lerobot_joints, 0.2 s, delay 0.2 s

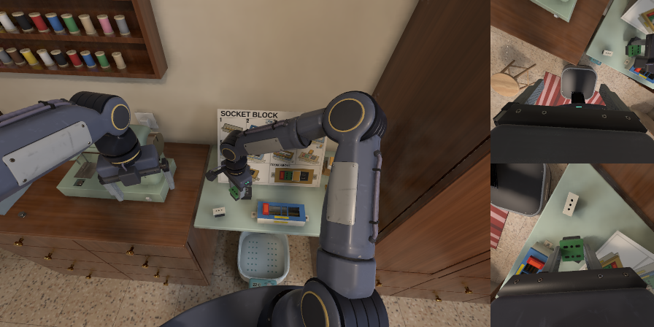R joints 8 47 27 96 -50 55 -64, 512 -123 884, 0 0 -100, 93 36 0, 43. L joints -31 17 -9 97 -17 74 28, 439 122 1094, 0 0 -100, 0 -100 0, 110. Torso joints 534. Base. Camera 81 -22 1547, 62 -19 -76, -28 -96 1
{"right_j1.pos": 7.6, "right_j2.pos": 47.4, "right_j3.pos": 26.8, "right_j4.pos": 96.4, "right_j5.pos": -50.4, "right_j6.pos": 55.3, "right_j7.pos": -64.1, "right_grip.pos": 39, "left_j1.pos": -31.4, "left_j2.pos": 16.8, "left_j3.pos": -8.9, "left_j4.pos": 97.2, "left_j5.pos": -17.0, "left_j6.pos": 73.6, "left_j7.pos": 28.3, "left_grip.pos": 100, "t1.pos": 533.7, "forward.pos": 0.0, "left.pos": 0.0, "turn_left.pos": 0.0}

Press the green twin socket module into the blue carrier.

{"right_j1.pos": 14.1, "right_j2.pos": 33.2, "right_j3.pos": 21.9, "right_j4.pos": 110.9, "right_j5.pos": -45.3, "right_j6.pos": 48.0, "right_j7.pos": -45.5, "right_grip.pos": 30, "left_j1.pos": -31.3, "left_j2.pos": 16.9, "left_j3.pos": -8.9, "left_j4.pos": 97.2, "left_j5.pos": -17.0, "left_j6.pos": 73.6, "left_j7.pos": 28.2, "left_grip.pos": 100, "t1.pos": 533.6, "forward.pos": 0.0, "left.pos": 0.0, "turn_left.pos": 0.0}
